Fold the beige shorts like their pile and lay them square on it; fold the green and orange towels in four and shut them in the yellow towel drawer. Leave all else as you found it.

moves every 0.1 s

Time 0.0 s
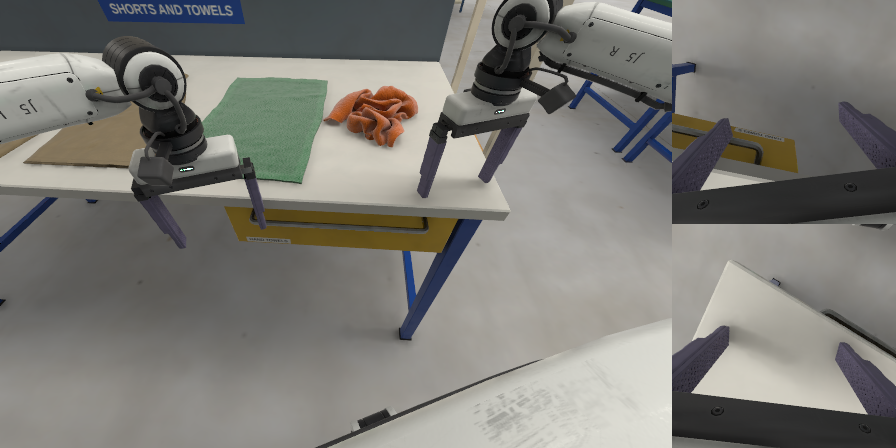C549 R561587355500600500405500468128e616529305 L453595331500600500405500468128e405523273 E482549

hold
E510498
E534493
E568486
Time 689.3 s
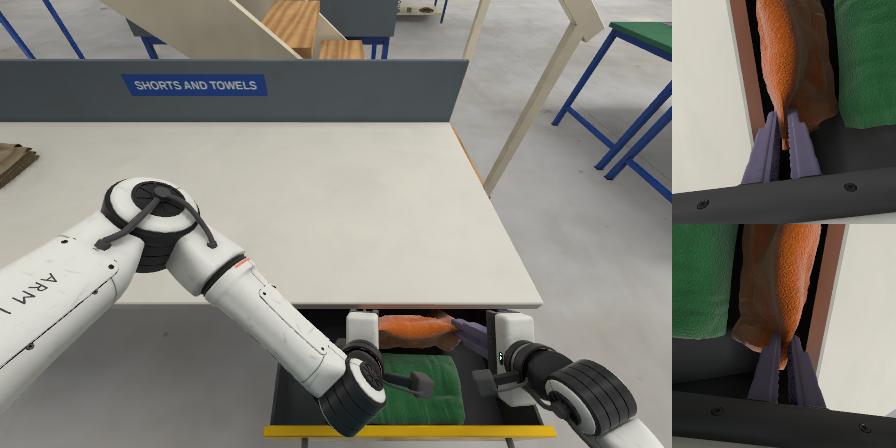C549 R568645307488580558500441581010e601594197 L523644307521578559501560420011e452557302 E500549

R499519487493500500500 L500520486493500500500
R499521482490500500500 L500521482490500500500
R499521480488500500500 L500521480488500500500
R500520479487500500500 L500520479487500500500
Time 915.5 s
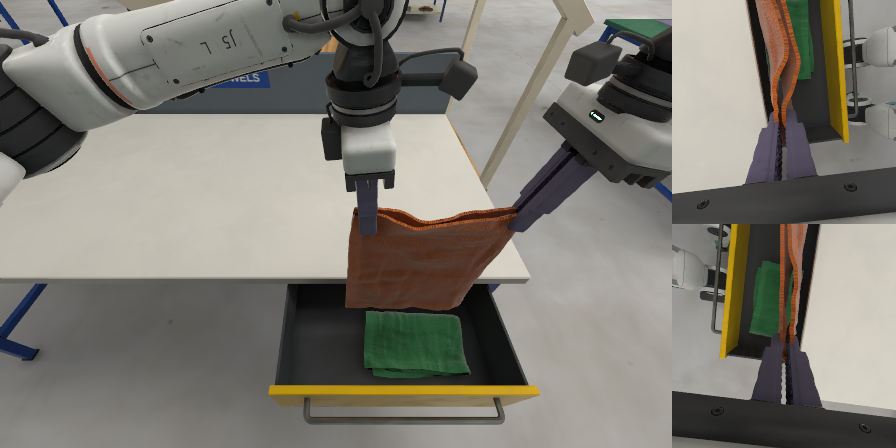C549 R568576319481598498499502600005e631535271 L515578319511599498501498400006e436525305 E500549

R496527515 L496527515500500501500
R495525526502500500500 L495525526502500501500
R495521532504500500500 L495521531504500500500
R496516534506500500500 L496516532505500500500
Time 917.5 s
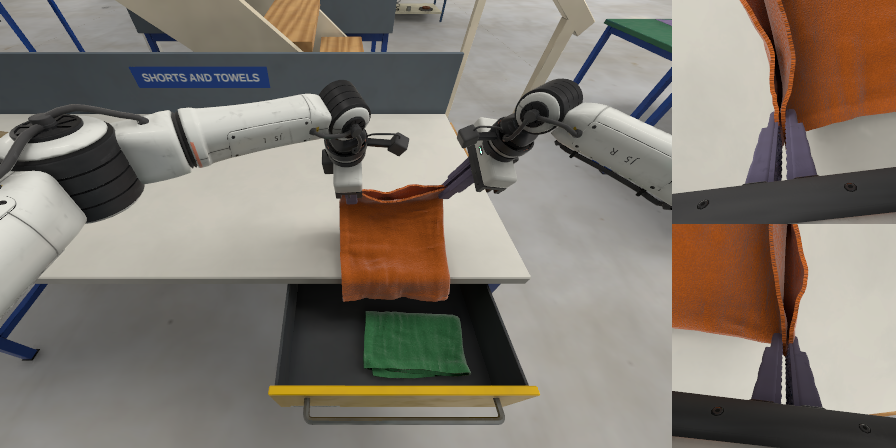C549 R565607371481592533499466594005e618549284 L512608367510594533501533406006e442540306 E500549

R500500500501500500500
hold
hold
hold
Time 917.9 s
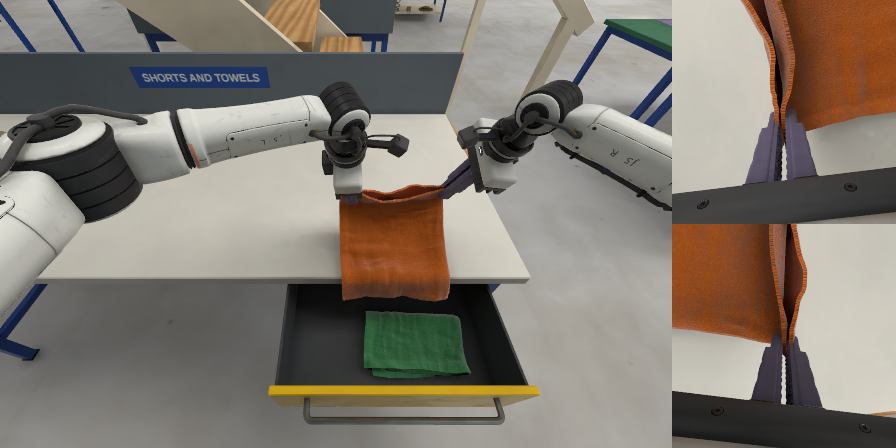C549 R565607371481592534499466594005e618549284 L512608367510594534501534406006e441540306 E500549

hold
hold
hold
hold
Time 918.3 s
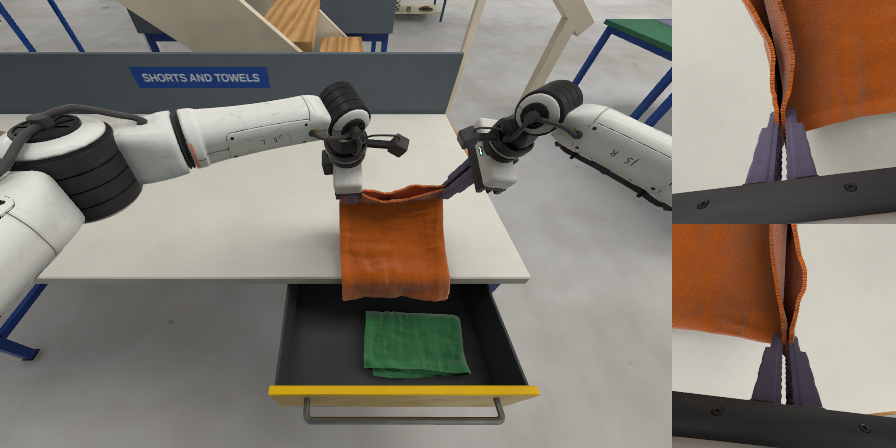C549 R565607370481592534499466594005e618549284 L512608367510594534501534406006e441540306 E500549

hold
hold
hold
hold
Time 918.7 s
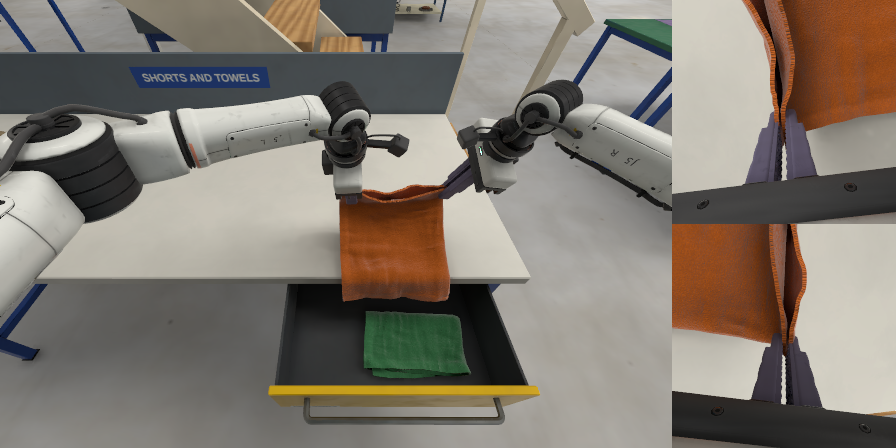C549 R565607371481592534499466594005e618549284 L512608367510594534501534406006e441540306 E500549

hold
hold
hold
L500500501
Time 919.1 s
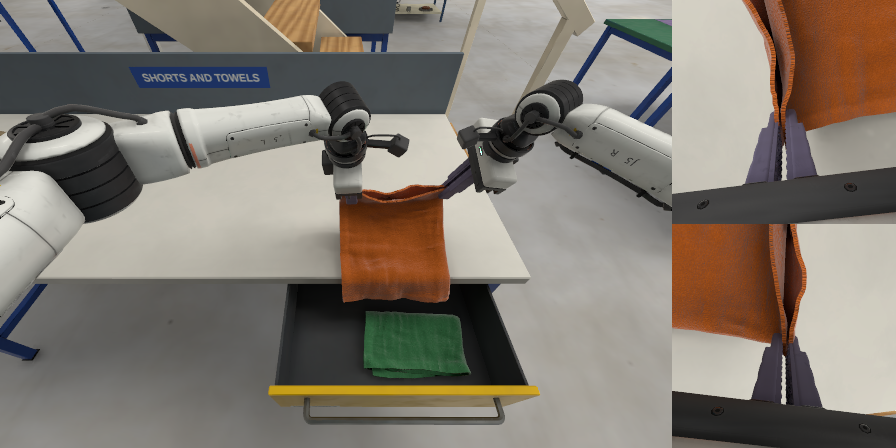C549 R565607371481592534499466594005e618549284 L512608367510594534501534406006e441540306 E500549

R500499502501500500500 L500500502501500500500
R500499504502500500500 L500500504502500500500
R499499506502500500500 L499500505502500500500
R499500506502500500500 L499500506502500500500
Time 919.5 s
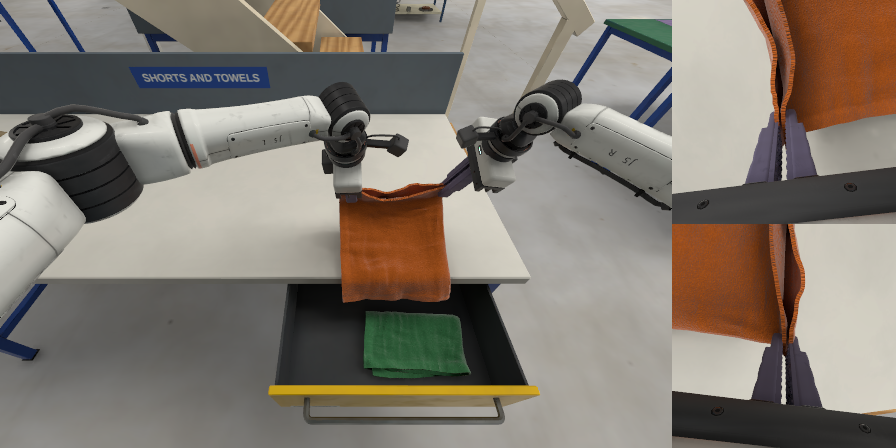C549 R565607372481592535499464593005e617549285 L512608369510593536501536407006e442540306 E500549

R499500507503500500500 L499500507503500500500
R500500507503500500500 L499499507503500500500
R500500506502500500500 L499499506
R500499504 L499499505502500500500
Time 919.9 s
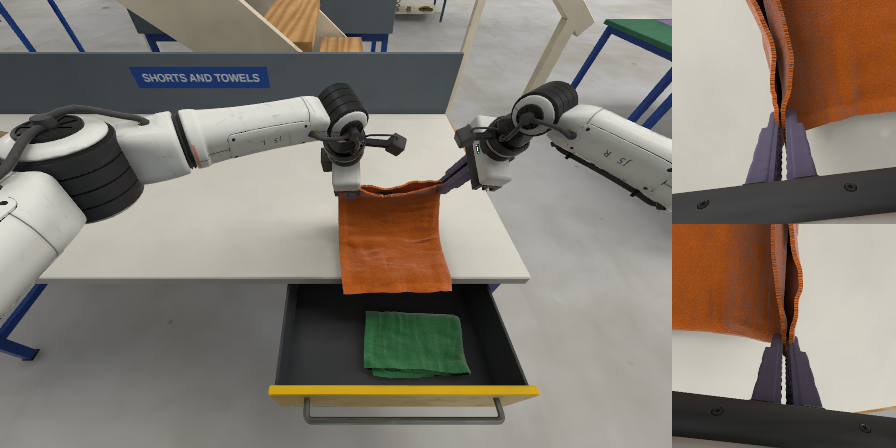C549 R565607375481590538499461592005e617550285 L512608371510592538501538408006e442540306 E500549

R500499502501500500500
R500499501 L500500501
hold
hold
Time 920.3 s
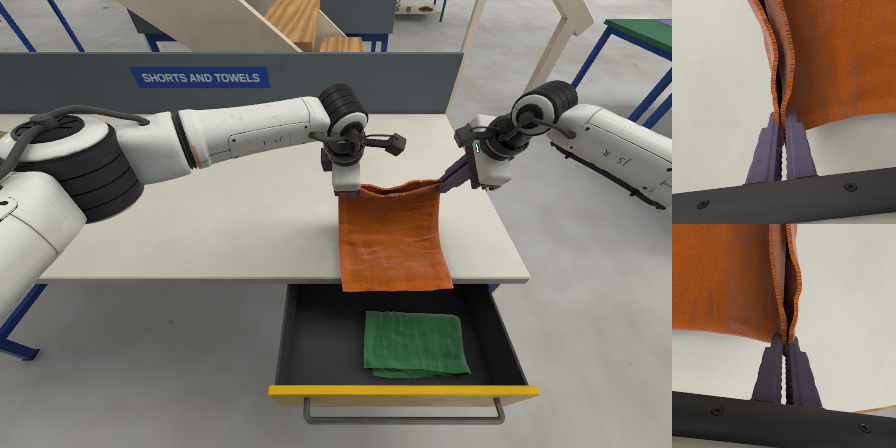C549 R564606375481590539499460592005e617550285 L512608372510591539501539408006e442540306 E500549

hold
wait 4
R500500501501500500500 L500500502
R500501502 L500500504501500500500
R500501502501500500500 L500500505
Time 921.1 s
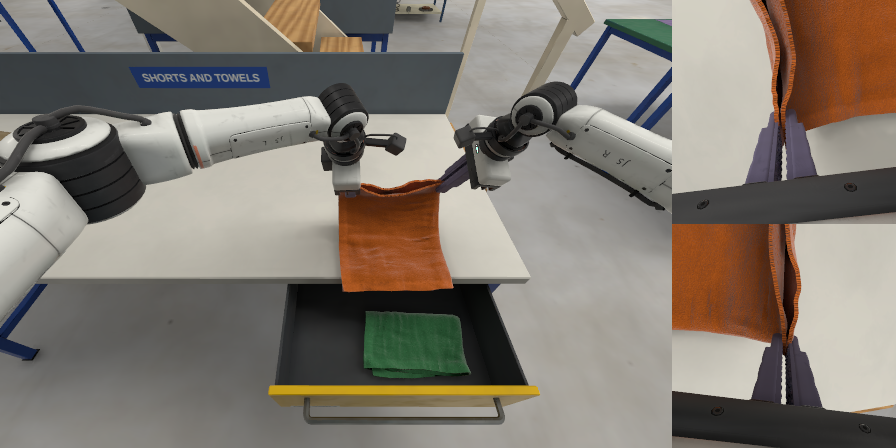C549 R564607376481590539499460592005e617550285 L512608373510591540500540408006e442540306 E500549

R500501502501500500500 L500501505502500500500
L500500504
R500500501501500500500
hold
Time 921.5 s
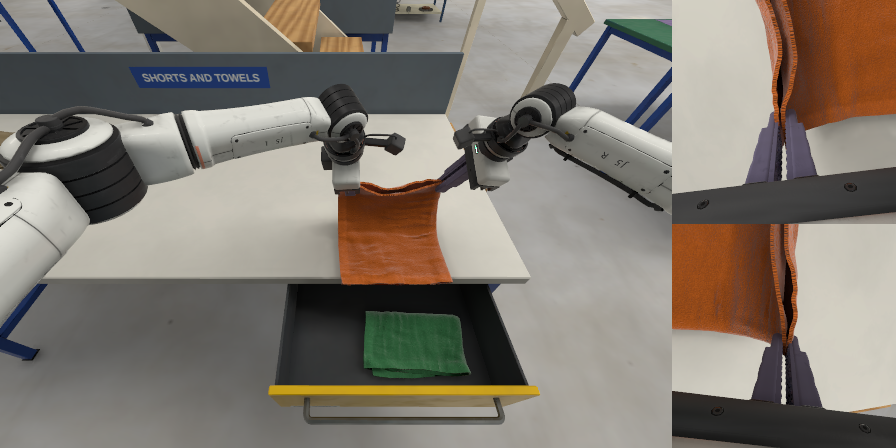C549 R564607376481589540499459591005e617550285 L512608374510591541501541409006e443540306 E500549

L500500500
hold
R500503498501500500500 L500503498501500500500
R500508495502500500500 L500508496502500500500
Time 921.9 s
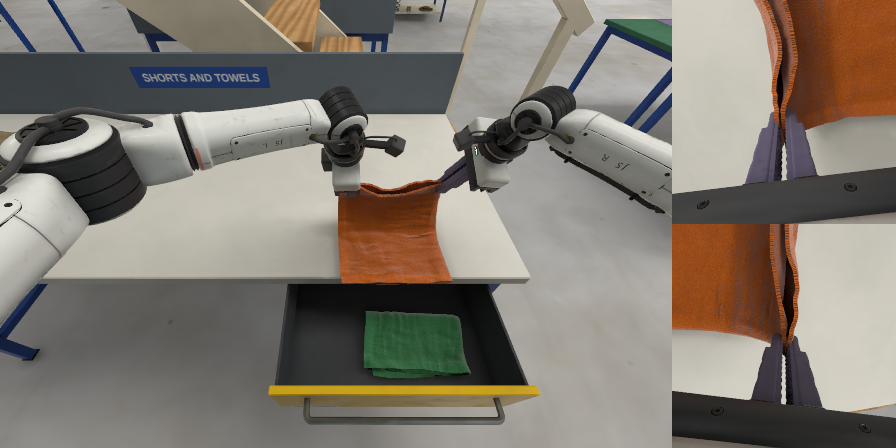C549 R564608376481589541499458591005e617551285 L512609374510590542501542409006e442540306 E500549

R501511492504500500500 L500511494504500500500
R501511490504500500500 L500512492504500500500
R500510488504500500500 L501511489504500500500
R500509487504500500500 L501509488504500500500
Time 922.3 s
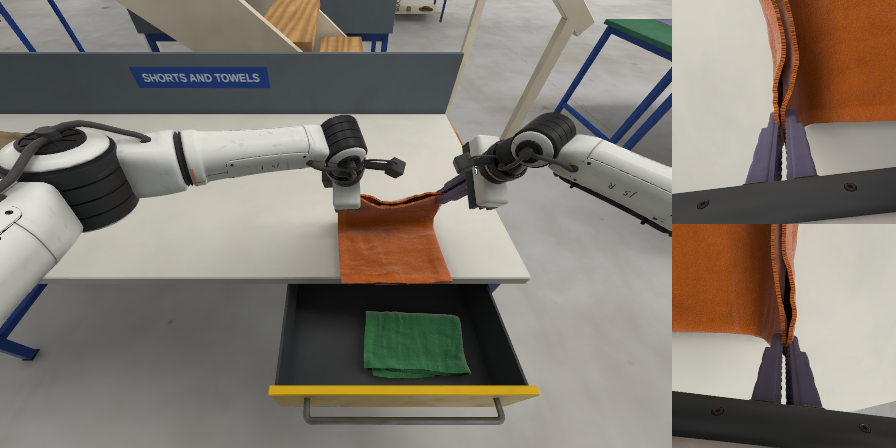C549 R565612371481587546499453588005e621553280 L512614370510588547500547412006e439543306 E500549

R501509484504500500500 L500508485504500500500
R501509481504500500500 L500508481504500500500
R501507478505500500500 L500508478505500500500
R501507476505500500500 L501507477505500500500
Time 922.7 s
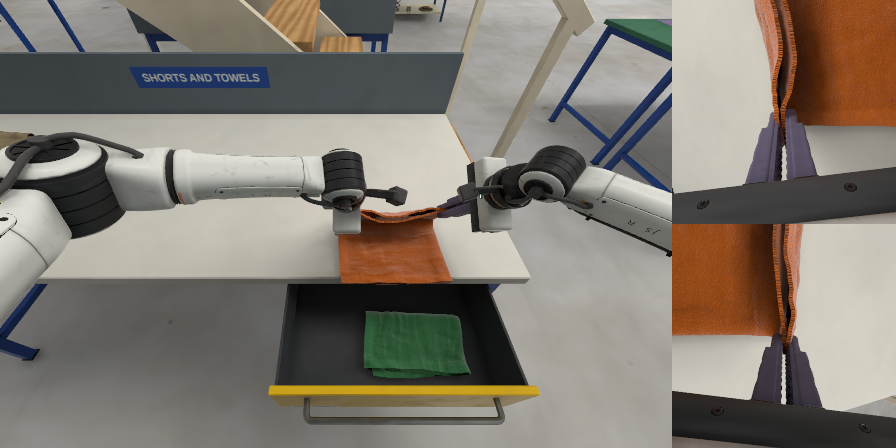C549 R565616362481583552499447585005e627554272 L513617361510584553501553415006e435545305 E500549

R500507475505500501500 L501506477505500500500
R500507476505499501500 L500506478505499501500
R500507477505499501500 L499506479505499501500
R500506478505500501500 L500506479505499501500
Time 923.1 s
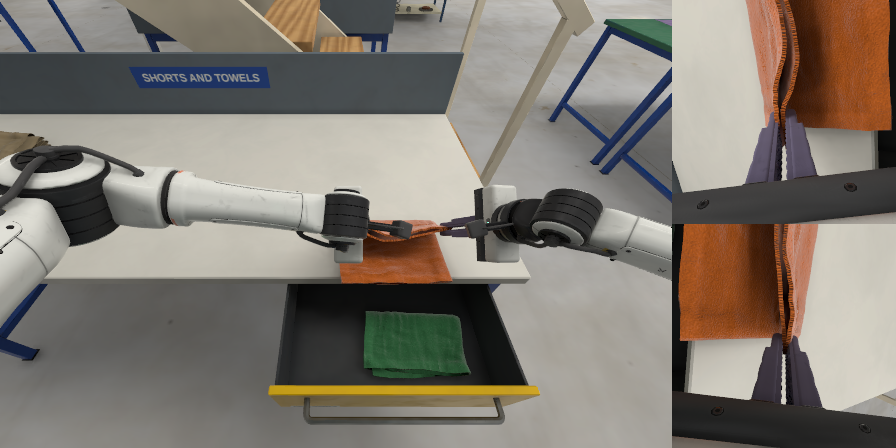C549 R565619352480579558499440580005e632554262 L512620352509580559501559419006e434547304 E500549

R500505479505500501500 L500505481505499501500
R500504481504499500500 L500504482504500501500
R500504483503499500500 L500504484503500500500
R500504484503500500500 L500504485503500500500
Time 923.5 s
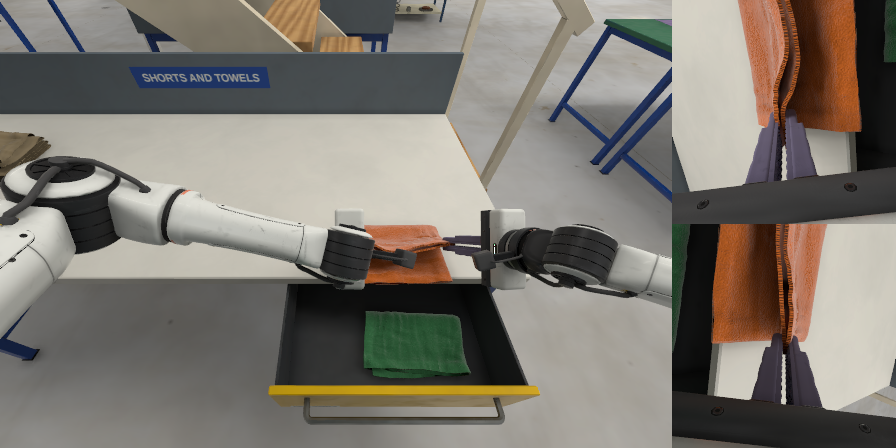C549 R565621344479575563499436577005e636553255 L513622344508577563501564423006e435550304 E500549

R500503486 L500503487503500500500
R500502487502500500500 L500502488502500500500
R500501492 L500502492501500500500
R500501497
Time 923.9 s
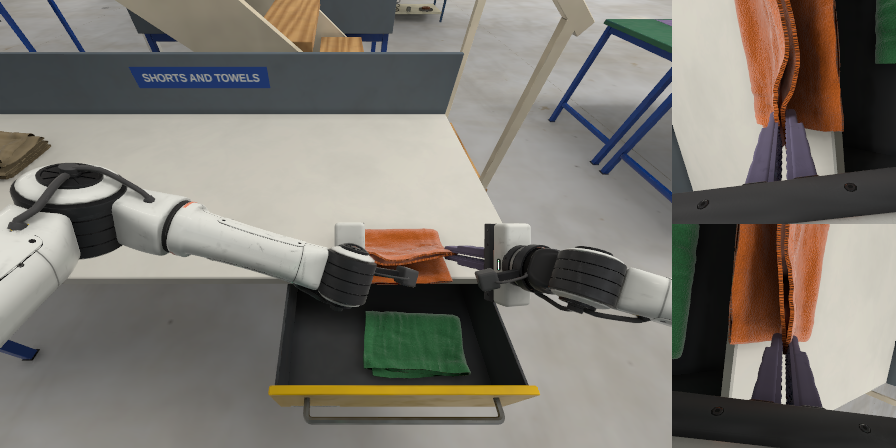C549 R565621339479573565499434575005e637553251 L513622340508575565501565424006e435552304 E500549

L500500499
R500500500
hold
L500500500501500500500
hold
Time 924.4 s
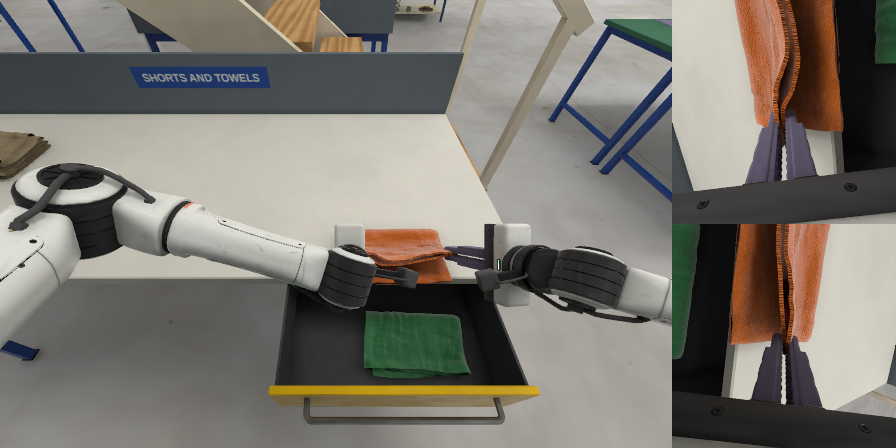C549 R565621339479574564499434575005e637553251 L513622340508575566501566425006e435552304 E500549

L500500500
hold
R500500499501500500500
R500501497502500500500 L499501498501500501500
R500501494502500501500 L499502496502499501500
